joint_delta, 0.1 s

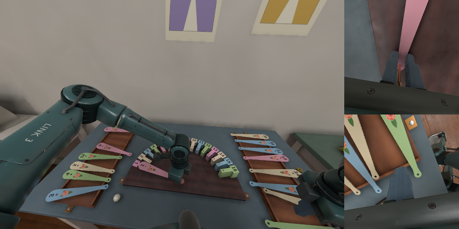R joints 117 94 -128 135 -99 84 -33, 283 -356 103, 0 -1 -100, -97 25 0, 0. L joints 96 12 -120 104 89 -61 166, 374 13 30, 0 0 -100, 97 -26 0, 14. Torso joints 386. Base. Camera 117 10 533, 82 10 -56, 11 -99 0

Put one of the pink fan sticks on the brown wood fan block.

L500500500500500500500511 B500500500
